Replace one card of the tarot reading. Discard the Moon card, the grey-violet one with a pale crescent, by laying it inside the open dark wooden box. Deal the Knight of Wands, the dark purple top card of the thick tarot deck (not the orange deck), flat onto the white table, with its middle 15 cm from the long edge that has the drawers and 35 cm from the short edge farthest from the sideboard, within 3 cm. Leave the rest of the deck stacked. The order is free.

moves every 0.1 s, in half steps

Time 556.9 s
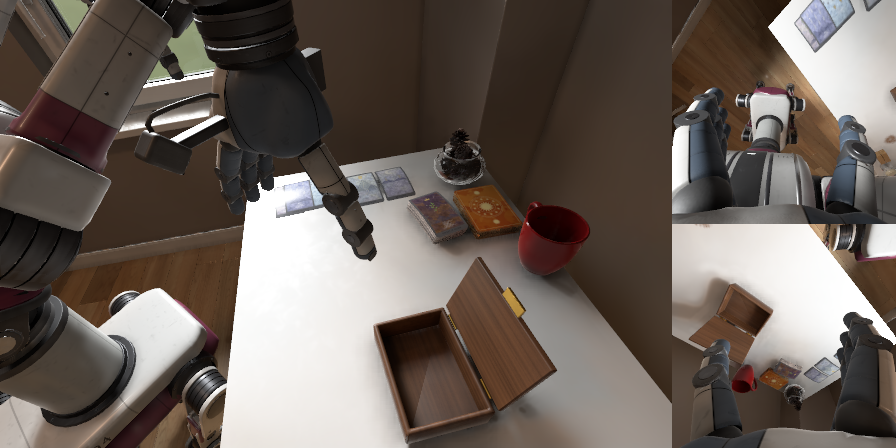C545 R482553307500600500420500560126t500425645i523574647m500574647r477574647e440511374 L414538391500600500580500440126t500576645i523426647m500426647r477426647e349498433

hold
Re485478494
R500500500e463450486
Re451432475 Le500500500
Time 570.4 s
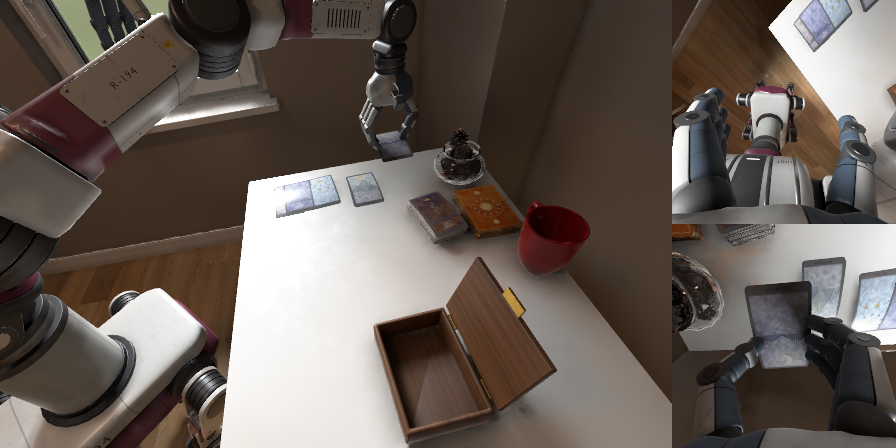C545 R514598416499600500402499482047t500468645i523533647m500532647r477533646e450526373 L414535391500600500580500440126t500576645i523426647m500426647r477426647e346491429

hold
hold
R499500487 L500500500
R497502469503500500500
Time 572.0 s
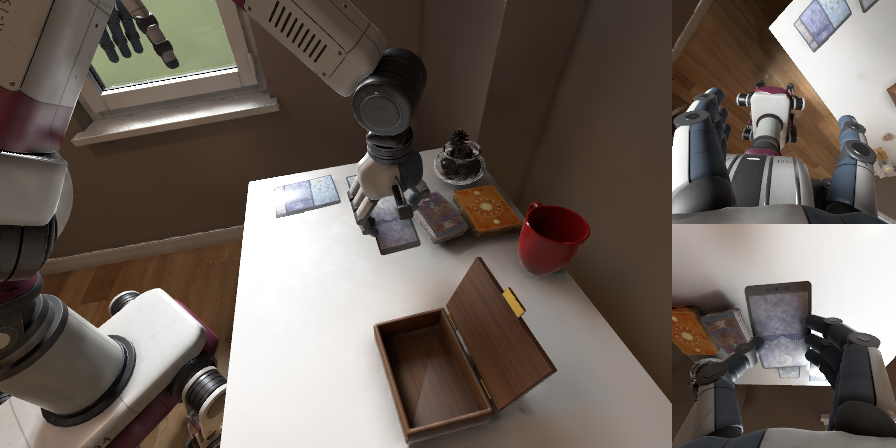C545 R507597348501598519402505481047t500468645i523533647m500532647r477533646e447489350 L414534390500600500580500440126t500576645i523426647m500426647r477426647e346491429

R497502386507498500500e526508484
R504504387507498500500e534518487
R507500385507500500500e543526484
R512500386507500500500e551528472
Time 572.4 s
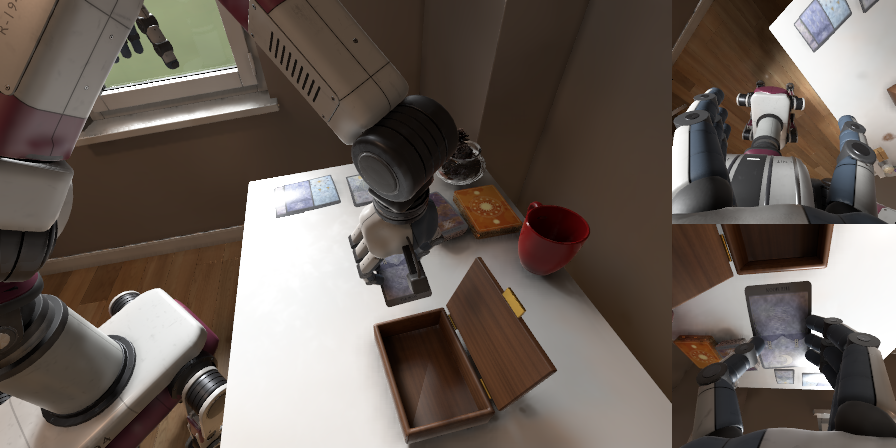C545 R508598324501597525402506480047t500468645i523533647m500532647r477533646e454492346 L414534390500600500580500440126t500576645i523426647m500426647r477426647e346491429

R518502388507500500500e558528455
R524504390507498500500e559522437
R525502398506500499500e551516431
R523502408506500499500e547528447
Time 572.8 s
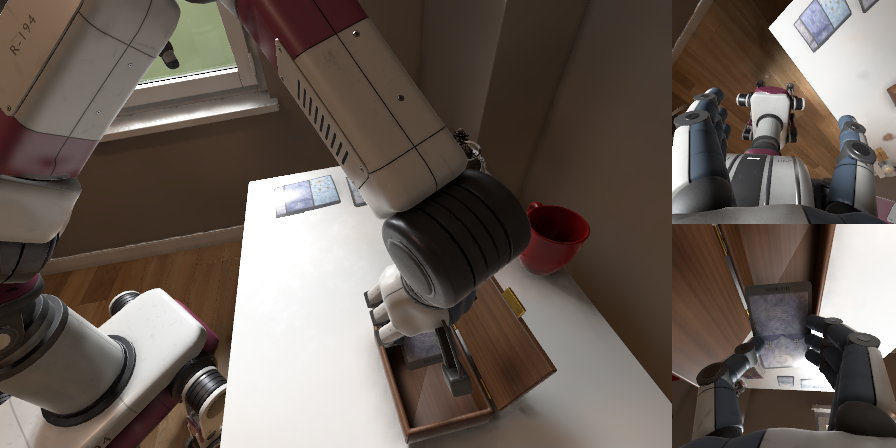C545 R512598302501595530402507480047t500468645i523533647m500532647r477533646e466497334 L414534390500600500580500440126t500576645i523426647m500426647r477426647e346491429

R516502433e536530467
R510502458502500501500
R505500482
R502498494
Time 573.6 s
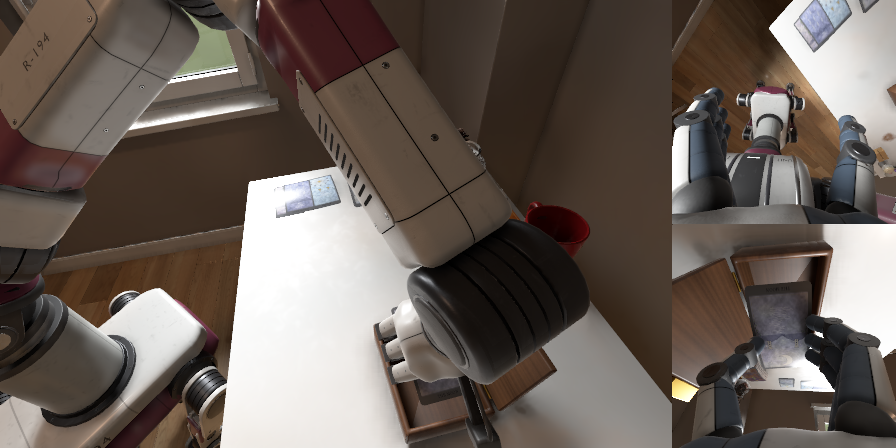C545 R514598294500595532402507480047t500468645i523533647m500532647r477533646e471501328 L414534390500600500580500440126t500576645i523426647m500426647r477426647e346491429

R500510500
R503524500
R506542499500498500500
R507552497
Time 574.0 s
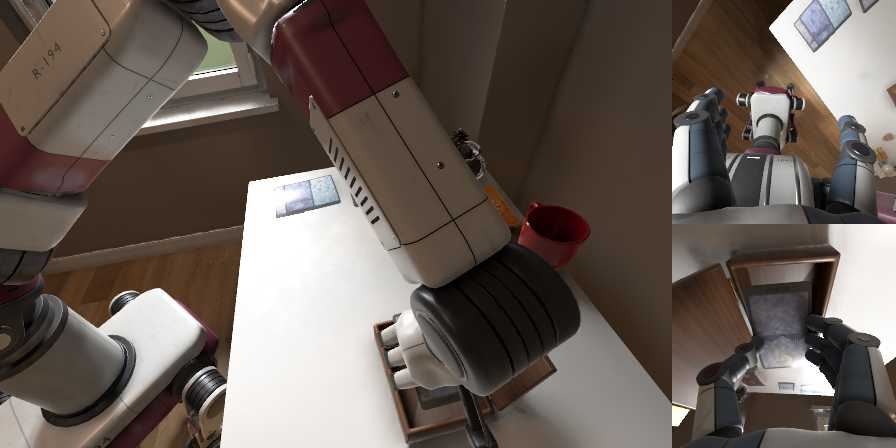C545 R515605294500595532402507479047t500468645i523533647m500532647r477533646e473503327 L414534391500600500580500440126t500576645i523426647m500426647r477426647e346491429

R504548498500498500500
R503536500
R500526500
R500520500
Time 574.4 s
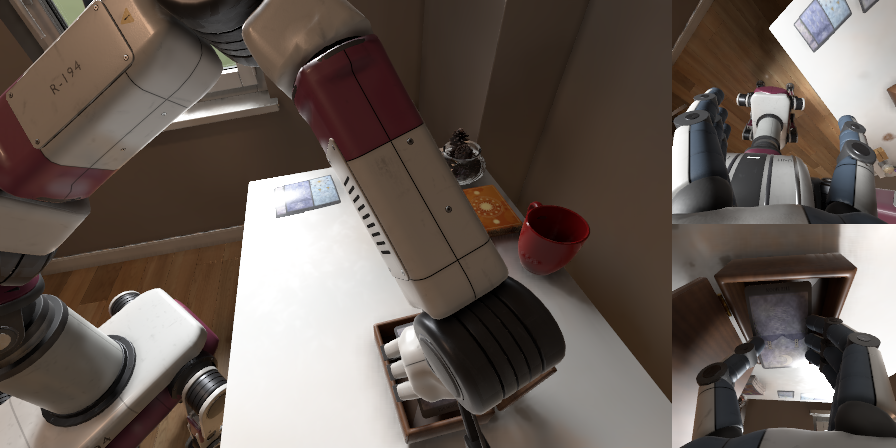C545 R515612294500595532403507479047t500468645i523533647m500532647r477533646e476508325 L414534390500600500580500440126t500576645i523426647m500426647r477426647e346491429

R500512500t500506499i500497500m500498500r500497500
Rt500500499i500501500m500501500r500501500
Rt500495500i500503500m500504500r500503500
Rt500494500
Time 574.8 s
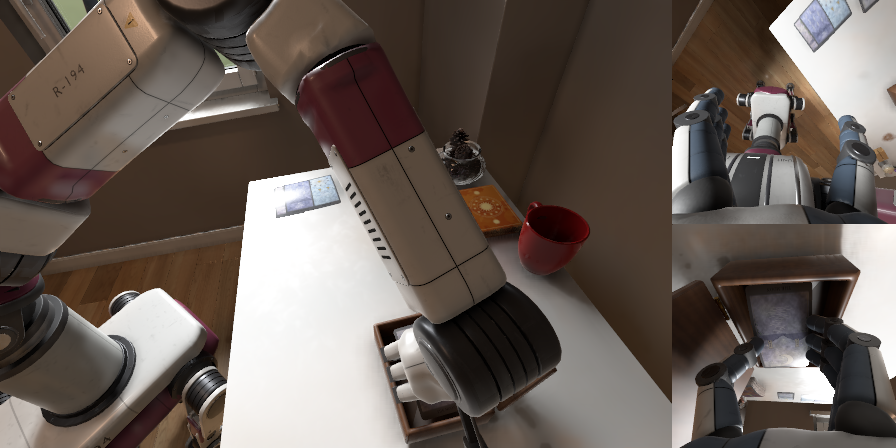C545 R516613294500595532403507479050t500466645i523534647m500534647r477534647e477509325 L414534390500600500580500440126t500576645i523426647m500426647r477426647e346491429

Rt500494500
Rt500497500
hold
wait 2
R497486500
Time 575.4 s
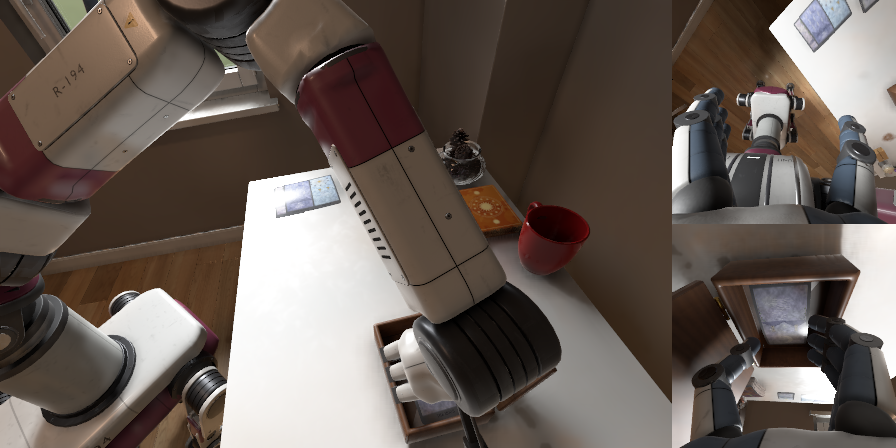C545 R516613294500595532403507479056t500462645i523536647m500536647r477536647e477509325 L414534390500600500580500440126t500576645i523426647m500426647r477426647e346491429

R494470505t500496500i500504500m500504500r500504500
R486450520498500499500t500487500i500513500m500513500r500513500
R481440538497498498500t500483500i500517500m500517500r500517500
R476452569492498494500
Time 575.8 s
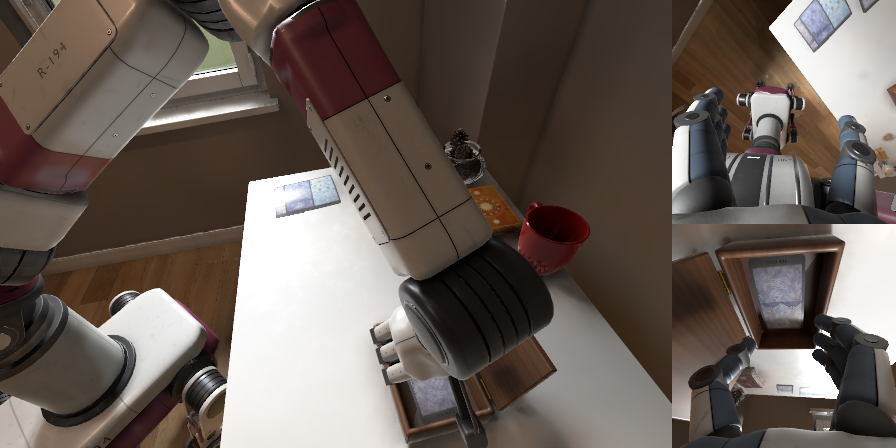C545 R513604298501595530403508478074t500454645i523545647m500545647r477545647e471503331 L414534390500600500580500440126t500576645i523426647m500426647r477426647e346491429

R474474596487498494500
R472488610486498492500
R477492613486498492500
R488496614489498492500e423502585
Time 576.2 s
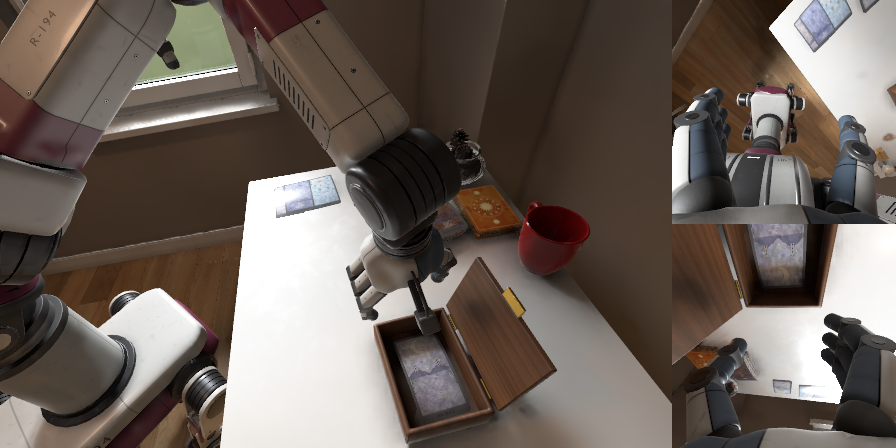C545 R508600319506598521404511476089t500446645i523553647m500553647r477553647e456499352 L414534391500600500580500440126t500576645i523426647m500426647r477426647e346491429

R504500613489496492500
R522506608490496493500
R538512605492496494500
R549516603492496494500
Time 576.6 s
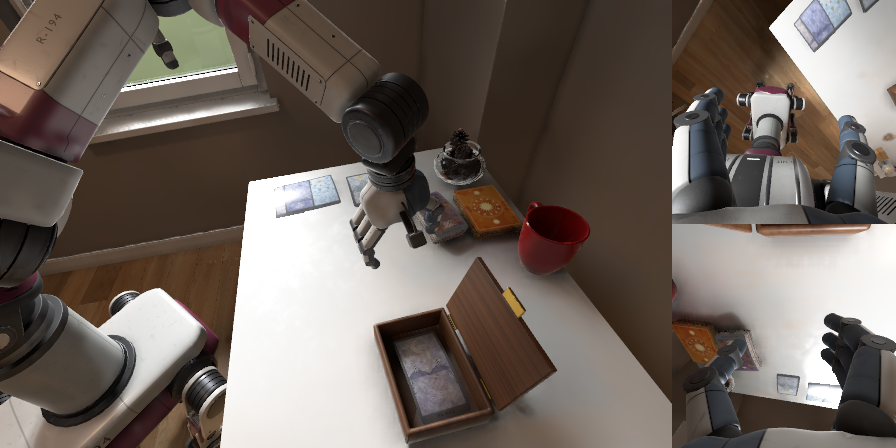C545 R512601342511599513405514473090t500446645i523553647m500553647r477553647e444505366 L414534391500600500580500440126t500576645i523426647m500426647r477426647e346491429

R553516598493496493500
R553514598493496493500
R552516596493496493500t500503500i500497500m500497500r500497500e506544519
R550522579495498494500t500506500i500498500m500498500r500498500e515540510
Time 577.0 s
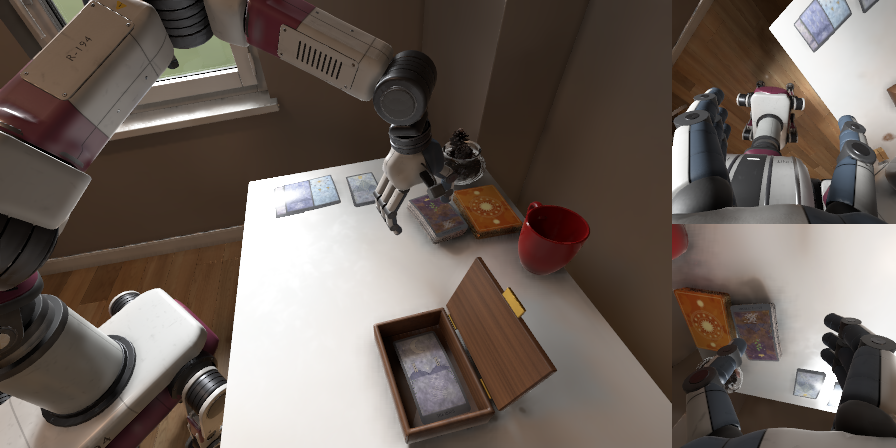C545 R523604363514599507406516469089t500446645i523553647m500553647r477553647e443515373 L414534391500600500580500440126t500576645i523426647m500426647r477426647e346491429

R542528559496498495500t500503500i500497500m500497500r500497500
R529530532t500503500i500499500m500499500r500499500
R518526513501500498500t500506500i500498500m500498500r500498500
R510516502t500509500i500496500m500496500r500496500
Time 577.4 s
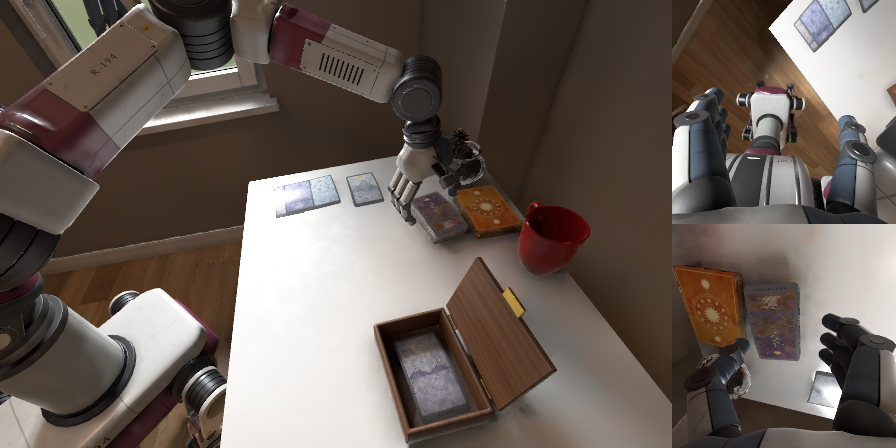C545 R529610371516599505407517468083t500450645i523550647m500550647r477550647e447523374 L414534391500600500580500440126t500576645i523426647m500426647r477426647e346491429

Rt500498500i500499500m500499500r500499500
hold
Rt500494500i500502500m500502500r500502500
hold
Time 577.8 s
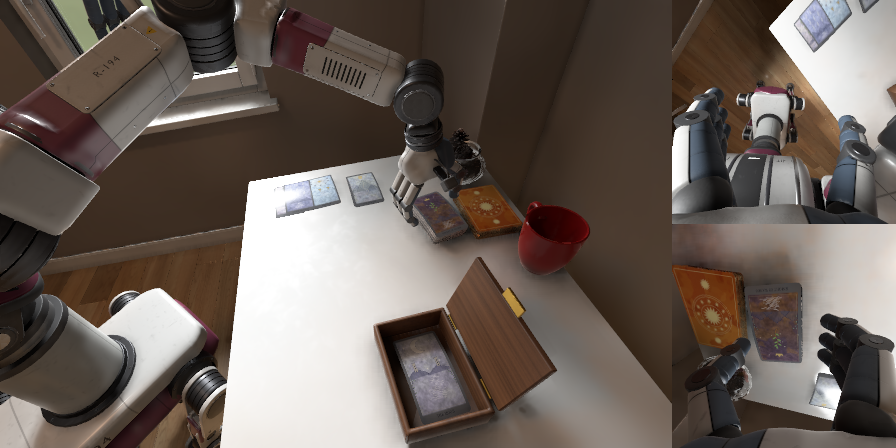C545 R530611372516598506407517468083t500449645i523549647m500549647r477549647e447523374 L414534390500600500580500440126t500576645i523426647m500426647r477426647e346491429

Ri500501500m500501500r500501500
hold
Rt500497500i500503500m500503500r500503500
hold
Rt500497500
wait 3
R500504500t500504500i500499500m500499500r500499500
R500512500500498500500t500508500i500497500m500497500r500497500
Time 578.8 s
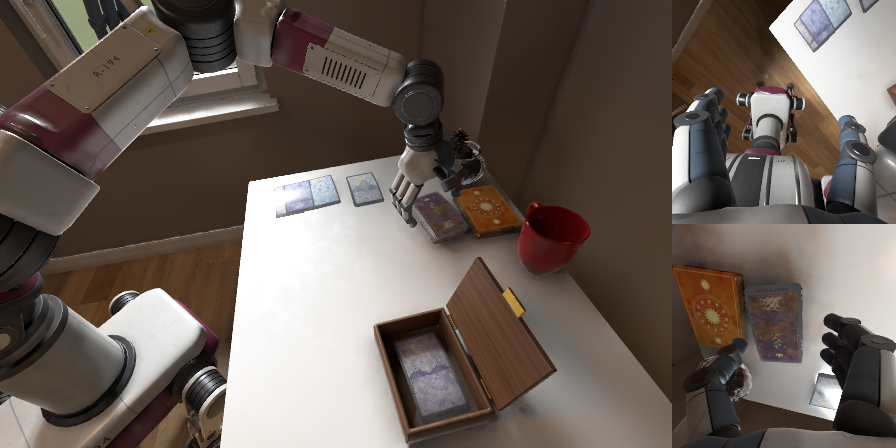C545 R530611372517598506407518468089t500446645i523552647m500552647r477552647e447523374 L414534390500600500580500440126t500576645i523426647m500426647r477426647e346491429

R501520498t500503500i500499500m500499500r500499500
R501524498500498500500t500505500i500498500m500498500r500498500
R501520498t500507500i500497500m500497500r500496500
R500510500i500496500m500496500
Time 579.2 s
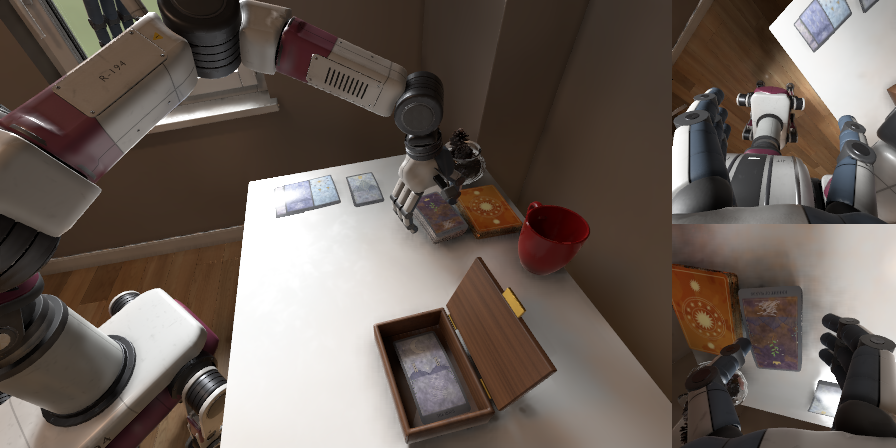C545 R530615371516598506407517467080t500452645i523550647m500550647r477550647e448525374 L414534391500600500580500440126t500576645i523426647m500426647r477426647e346491429

Rt500496500i500499500m500499500r500500501
R500500500i500501500m500501500r500502500
Rr500502500
hold
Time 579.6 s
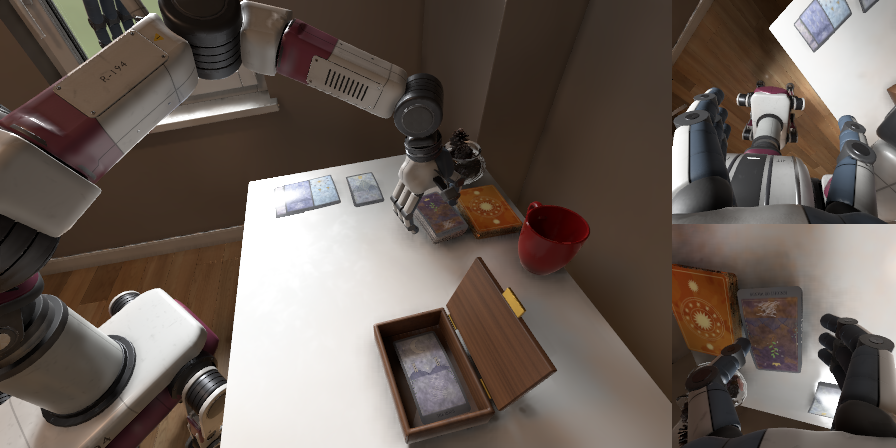C545 R530616371516598506407518467082t500450645i523549647m500549647r477550647e449526374 L414534390500600500580500440126t500576645i523426647m500426647r477426647e346491429

hold
R500502500
R500504500
hold
hold
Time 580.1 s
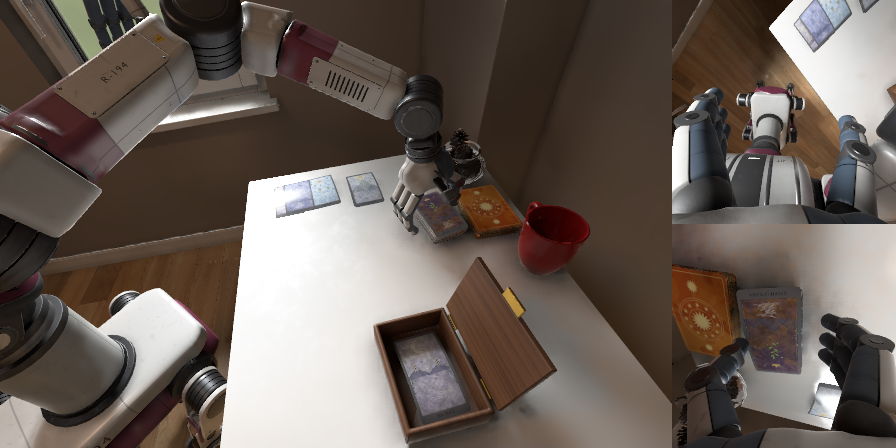C545 R530616371517598506407518467083t500449645i523549647m500549647r477550647e449526374 L414534390500600500580500440126t500576645i523426647m500426647r477426647e346491429

hold
R502502501
R503504502
R502506501
R500504500
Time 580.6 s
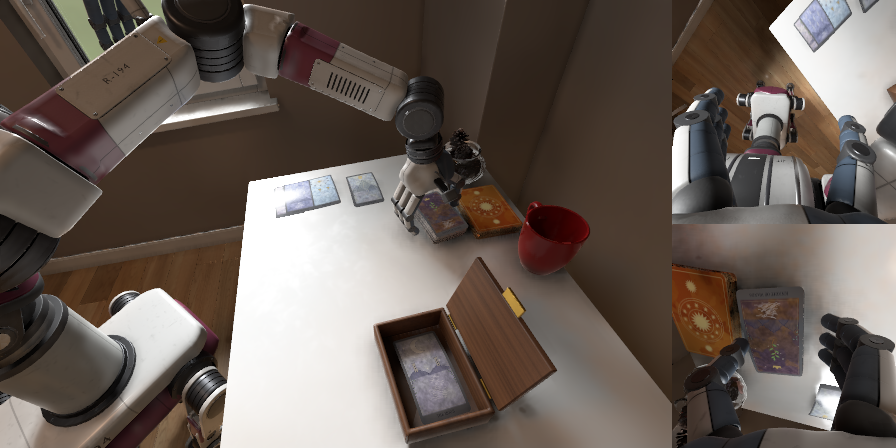C545 R531617372517598506407518467083t500448645i523549647m500549647r477550647e449527374 L414534390500600500580500440126t500576645i523426647m500426647r477426647e346491429

R500502500
R498502499
R491502496
R482498495
R485492494
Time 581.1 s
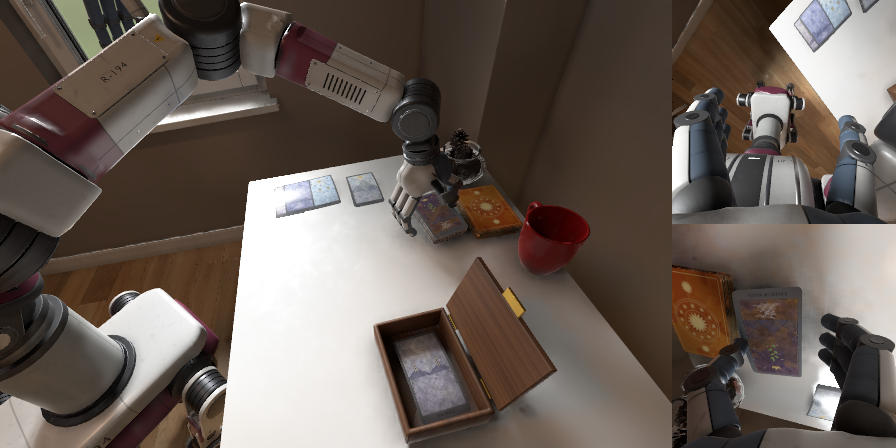C545 R529617371517598506407518467084t500448645i523549647m500549647r477550647e448526374 L414534391500600500580500440126t500576645i523426647m500426647r477426647e346491429

R494488498t500507500i500496500m500496500r500496500
R503488502499500502500t500514500i500488500m500488500r500488500
R508490503498500506500i500488500m500488500
R512488504497500508500t500509500i500488500m500488500r500488500
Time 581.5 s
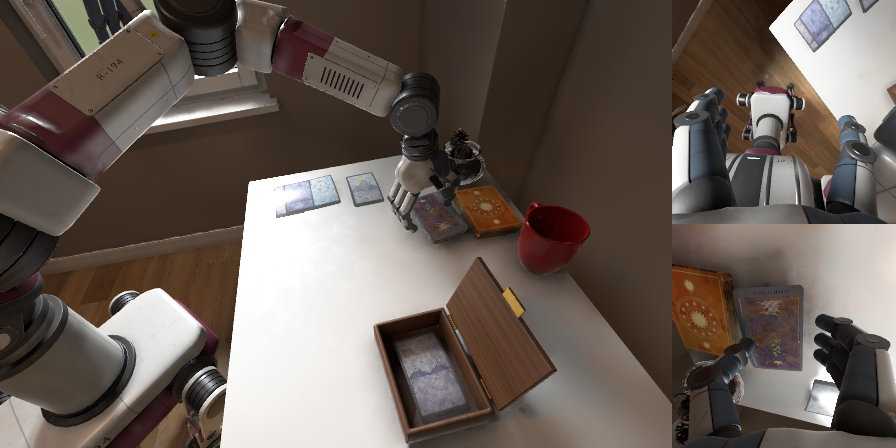C545 R529615371515599505407516467066t500457645i523541647m500541647r477542647e448525374 L414534391500600500580500440126t500576645i523426647m500426647r477426647e346491429

R512486504496500509500i500495500m500495500r500495500
R509486504496500509500t500503500i500496500m500496500r500496500
R508490503497500508500i500499500m500499500r500499500
R506494499t500506499i500497499m500497499r500497499
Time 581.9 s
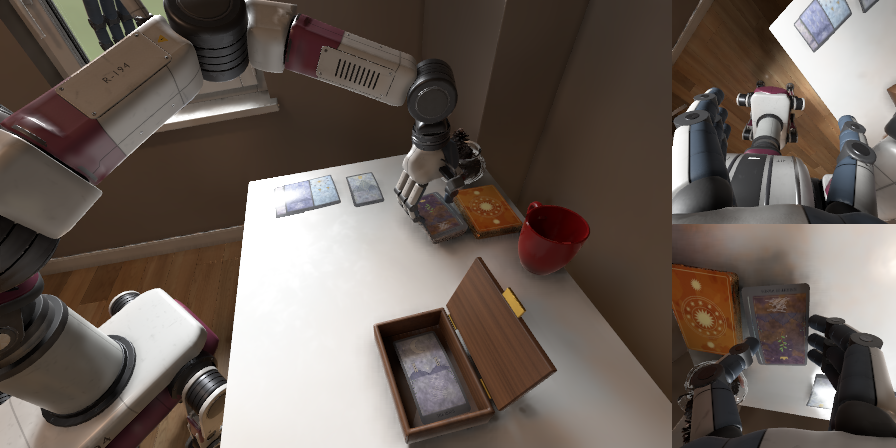C545 R531612372509600503406509467056t500462645i523535647m500535647r477536647e451526372 L414534390500600500580500440126t500576645i523426647m500426647r477426647e346491429

R503498500t500501500i500499500m500499500r500499500
Rt500505500i500497500m500497500r500497500
Rt500499500i500500501m500500501r500500501
Rt500499500
Rt500499500i500501500m500501500r500501500
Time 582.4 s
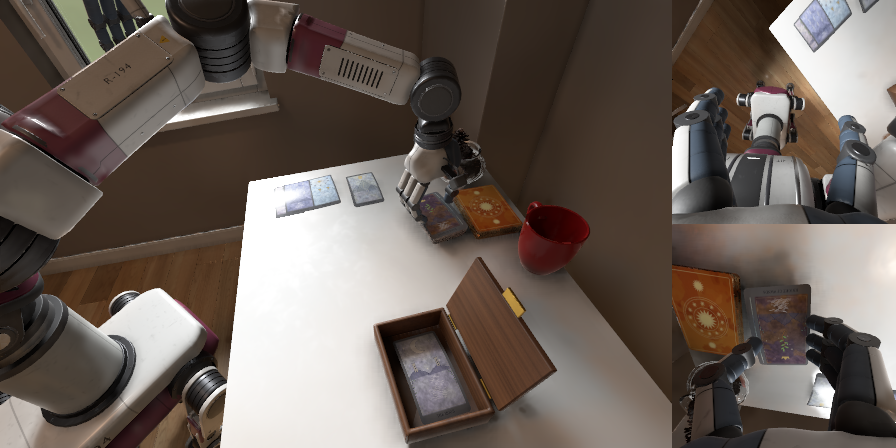C545 R531612372508600503406509467051t500465645i523534647m500534647r477534647e452526372 L414534390500600500580500440126t500576645i523426647m500426647r477426647e346491429

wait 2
R497500500501500498500t500492500i500508500m500508500r500508500
R494500498503500495500t500484500i500517500m500517500r500516500
R490500498503500492500t500482500i500518500m500518500r500517500
R488500496502500490500
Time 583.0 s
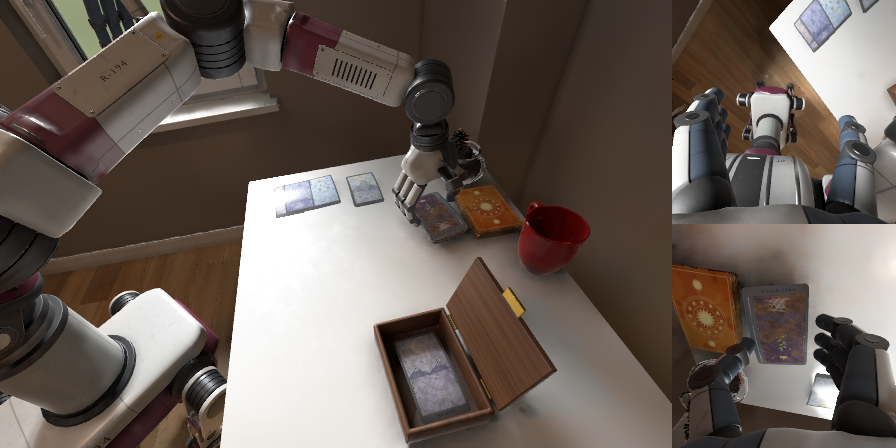C545 R530612371511599504407512467076t500453645i523547647m500547647r477547647e449525373 L414534390500600500580500440126t500576645i523426647m500426647r477426647e346491429

R488500496504500491500
R491500496502500494500
hold
R500502500t500502500i500497500m500497500r500498500
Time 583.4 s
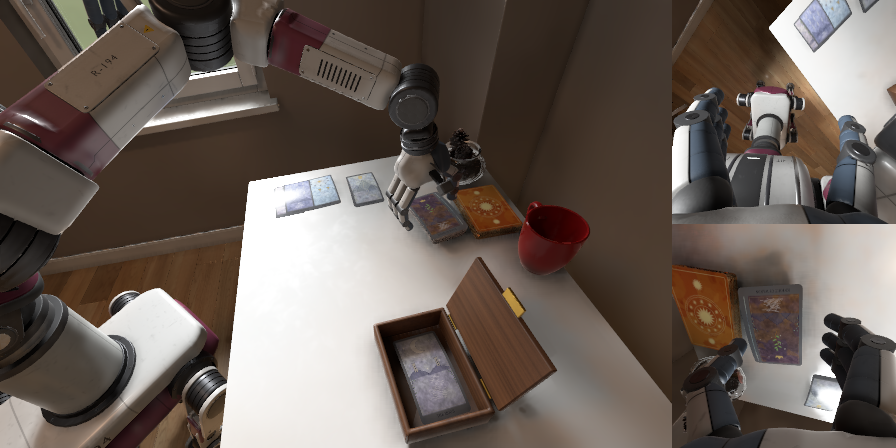C545 R528612371516598506407517467089t500446645i523553647m500553647r477552647e446523374 L414534390500600500580500440126t500576645i523426647m500426647r477426647e346491429

R500506500
R500510500
R500512500i500499500m500499500
R500514500
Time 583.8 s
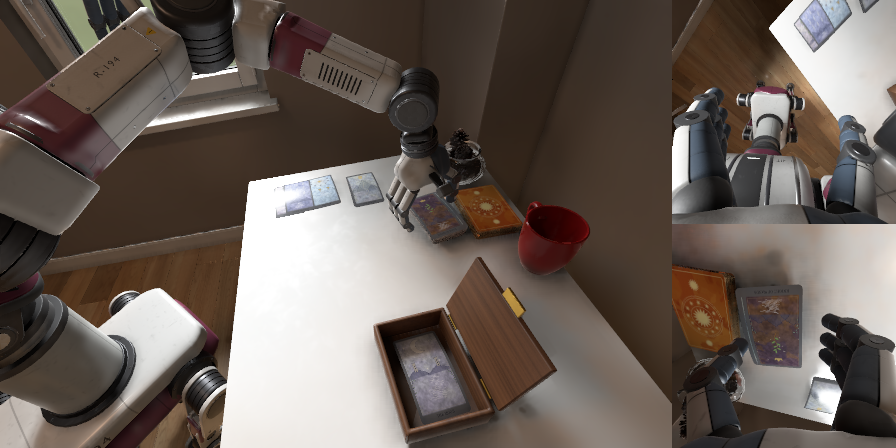C545 R528614371516599506407517467085t500448645i523550647m500550647r477551647e447524374 L414534390500600500580500440126t500576645i523426647m500426647r477426647e346491429

R500512500
R500510500501500498500
R500506500
hold
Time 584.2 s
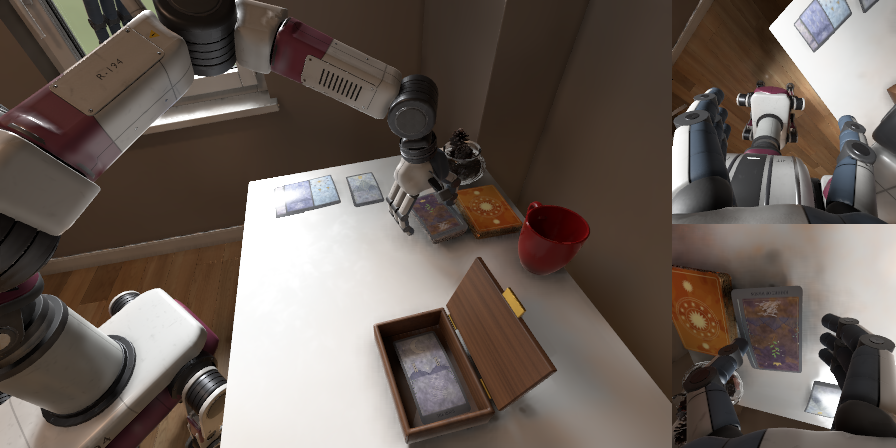C545 R528616371517598506407518467085t500448645i523550647m500550647r477550647e447525374 L414534390500600500580500440126t500576645i523426647m500426647r477426647e346491429

hold
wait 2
R500504500
R500508500
R500508500
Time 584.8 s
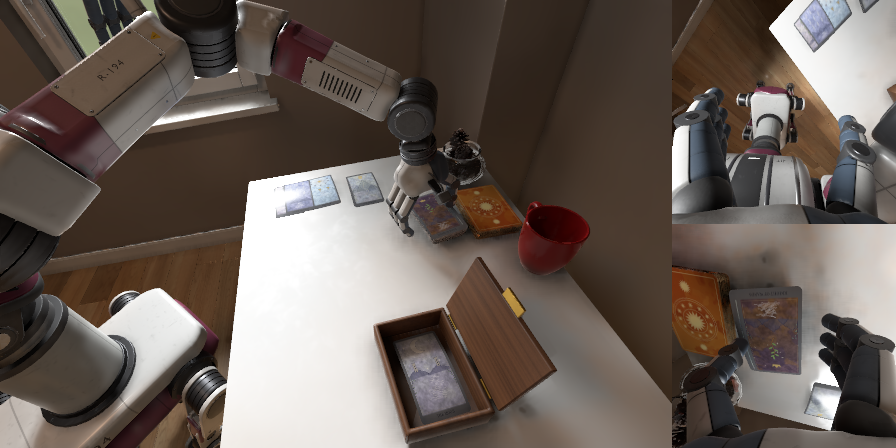C545 R528617371517598506407518467085t500448645i523550647m500550647r477550647e447525374 L414534390500600500580500440126t500576645i523426647m500426647r477426647e346491429

R499506502
hold
R498502499
R491500496t500501500e497488498
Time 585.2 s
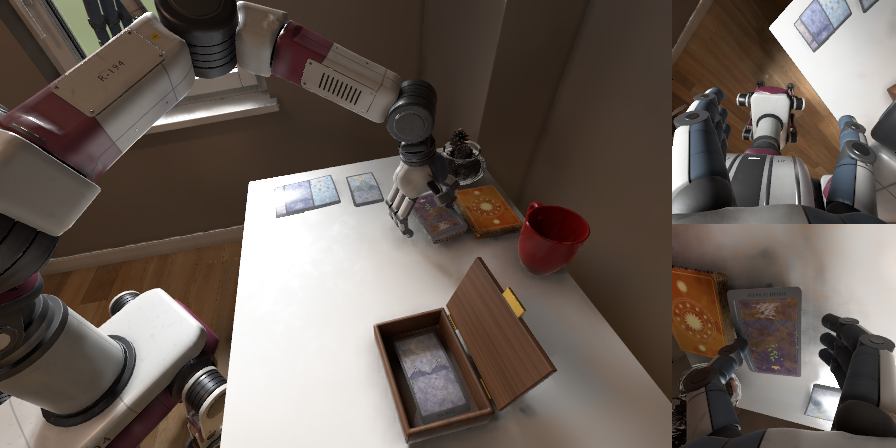C545 R528617371517598506407518467085t500448645i523550647m500550647r477550647e447525375 L414534390500600500580500440126t500576645i523426647m500426647r477426647e346491429

R485498494e496478495
R486494495e497476493
R494490498499500502500t500504500i500496500m500496500r500496500e500482493
R504488501498500503500t500512500i500488500m500488500r500489500
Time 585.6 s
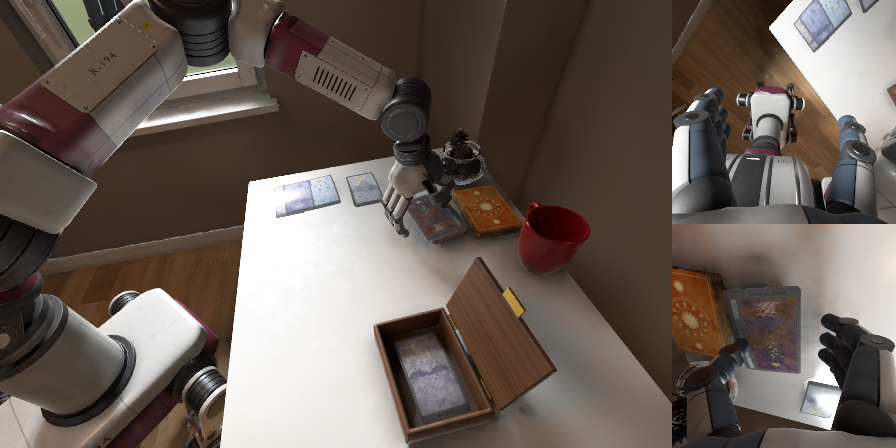C545 R526616370516598506407517467082t500449645i523549647m500549647r477549647e446521373 L414534391500600500580500440126t500576645i523426647m500426647r477426647e346491429

R509490501498500506500r500489500
R514490505497500508500i500488500m500488500r500488500
R515488506496500509500t500506500i500495500m500495500r500495500
R514488505497500508500t500504500i500495500m500495500r500495500
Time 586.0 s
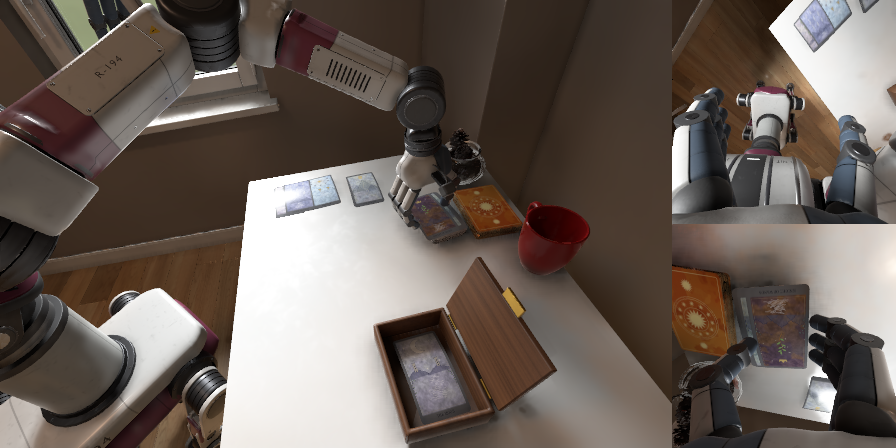C545 R528613371511599503406511467060t500459645i523537647m500537647r477537647e449522372 L414534391500600500580500440126t500576645i523426647m500426647r477426647e346491429

R510490502498502506500t500504500r500497500
R507494500t500501500i500499500m500499500r500499500
Rt500505499i500497499m500497499r500497499
Rt500501500i500499500m500499500r500499500
Rt500505500i500497500m500497500r500497500
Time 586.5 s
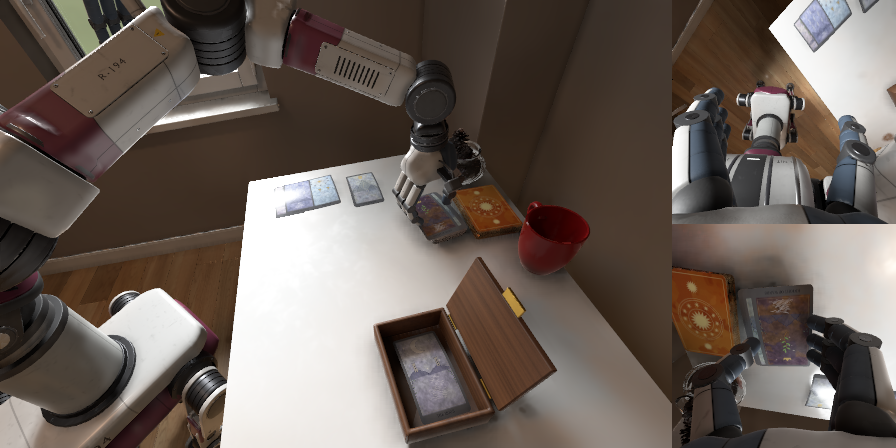C545 R529612371509600503406509467053t500463645i523534646m500534646r477534647e451523371 L414534390500600500580500440126t500576645i523426647m500426647r477426647e346491429

Rt500501500i500501500m500501500r500500501
Ri500501500r500501500
Rr500501500
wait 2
Rt500491500i500508500m500508500r500508500
R499500502501498498500t500484500i500516500m500515500r500515500
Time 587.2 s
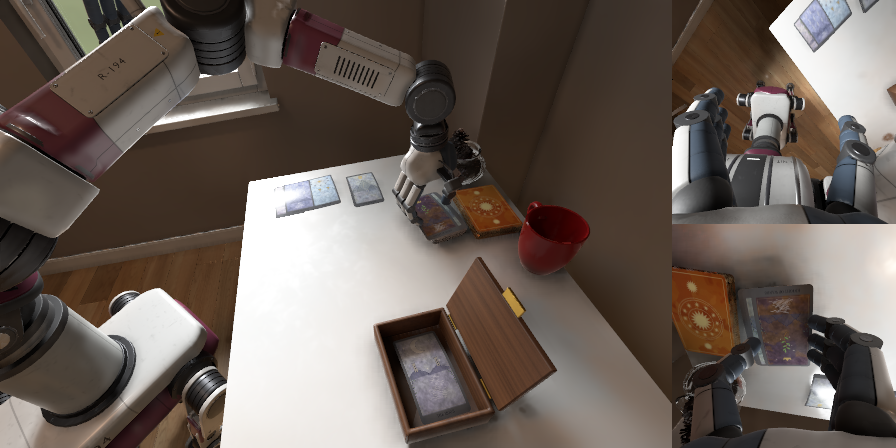C545 R529612371509600503406509467055t500463645i523535647m500536646r477536647e451523371 L414534390500600500580500440126t500576645i523426647m500426647r477426647e346491429

R499500502502498497500
R498500499501500496500
R500500497502502494500i500504500
R500498500503500492500
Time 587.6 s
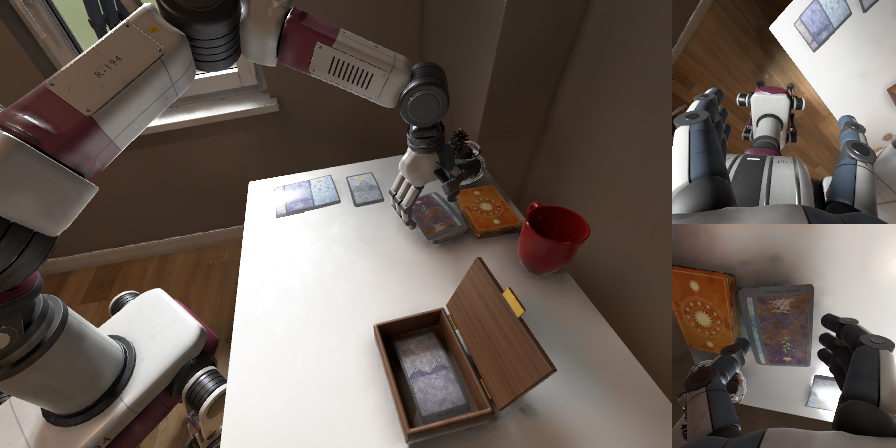C545 R529612371513599504407513467082t500449645i523550647m500549646r477549647e450522372 L414534391500600500580500440126t500576645i523426647m500426647r477426647e346491429

R498498499503500492500
R498500499502500494500
R500504500501500496500
R500508503
